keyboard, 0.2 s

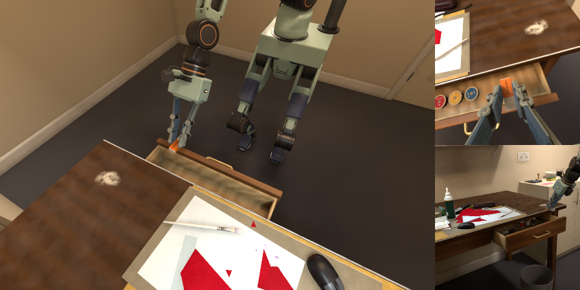R -114 472 404, -27 81 -51, -88 0 47, 21. Camera 638, 0 78 63, 100 0 0

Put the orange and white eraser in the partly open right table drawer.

> a2 f9 s4 x20
